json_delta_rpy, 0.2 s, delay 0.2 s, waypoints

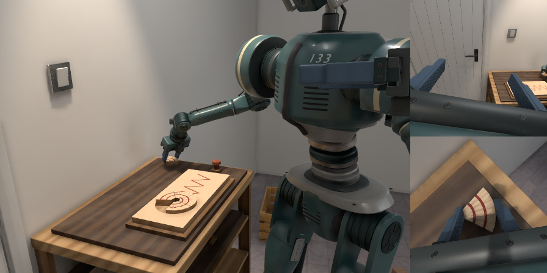R 159 -690 47, 6 -52 -85, -99 -10 0, 52. L 388 306 519, 55 -84 -7, -83 -52 -21, 110. Base. Camera 728 614 591, -47 -83 -31, -86 50 -3

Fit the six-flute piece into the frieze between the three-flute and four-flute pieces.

{"right": {"position": {"x": 2.4, "y": 6.5, "z": 27.6}, "rotation": {"roll": 0.4, "pitch": 0.2, "yaw": 0.3}, "grip": 0.33}, "left": {"position": {"x": 0.1, "y": -0.2, "z": 0.0}}, "base": {"forward": 0.1, "left": 0.3, "turn_left": 0.0}}
